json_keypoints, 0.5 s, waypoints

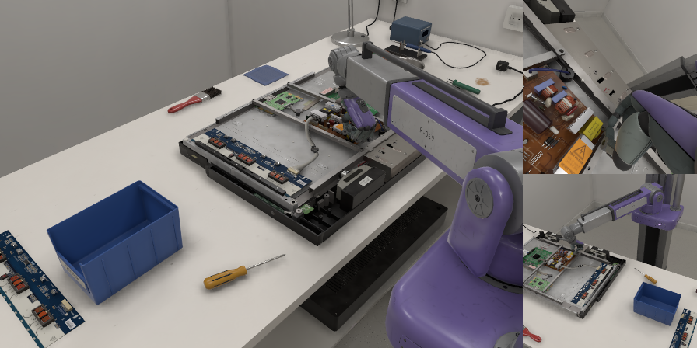R 569 -339 877, 24 15 -96, -97 -7 -25, 0, tips 17 38 104, 20 53 103, 7 34 78, -8 30 70, -17 31 63. Camera -45 626 1596, 57 -56 -59, -71 -70 -2
{"arm": {"points": [541.2, -357.5, 992.4, 579.1, -338.6, 879.7, 559.8, -340.1, 874.7], "thumb": [17.3, 38.1, 104.3], "index": [19.6, 53.1, 103.0], "middle": [6.7, 33.6, 77.7], "ring": [-7.8, 29.6, 70.0], "little": [-17.2, 31.0, 62.6]}}

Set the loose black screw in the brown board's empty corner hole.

{"arm": {"points": [541.9, -358.5, 985.8, 579.4, -338.7, 873.1, 560.1, -340.2, 868.2], "thumb": [17.6, 41.0, 102.7], "index": [19.6, 50.5, 101.6], "middle": [6.6, 33.5, 77.8], "ring": [-8.0, 29.6, 68.4], "little": [-16.8, 30.9, 64.2]}}
